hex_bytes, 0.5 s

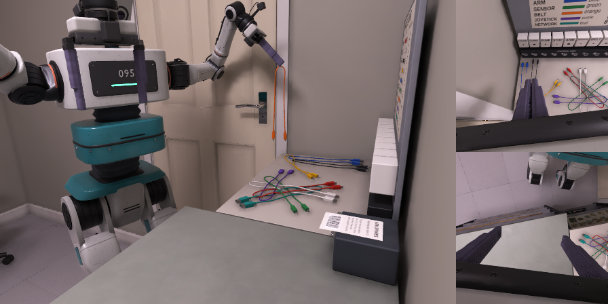R -257 60 665, 0 100 0, 74 0 68, 128. L 200 -15 1179, 64 74 -20, -30 0 -95, 2. Base. Camera 1193, -1 27 96, 100 4 0

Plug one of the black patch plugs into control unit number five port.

800800800800800800000800800800800800800FFF800800800
